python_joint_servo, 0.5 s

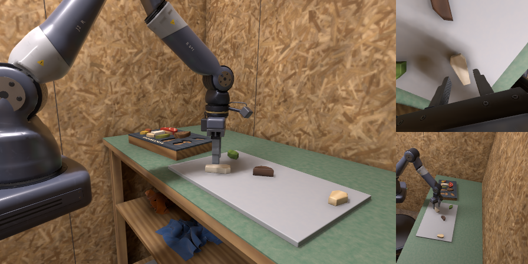R joints 26 46 86 0 48 -147, 482 -207 58, 0 0 -100, -86 -51 0, 47. Torso joints 499. Camera -89 -609 286, 75 62 -22, 64 -77 0
arm.servo_j([0.457, 0.798, 1.507, 0.000, 0.835, -2.568])
arm.gripper.move(0.047)
torso.move(0.499)

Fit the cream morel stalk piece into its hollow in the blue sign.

arm.servo_j([0.454, 0.852, 1.510, -0.002, 0.781, -2.563])
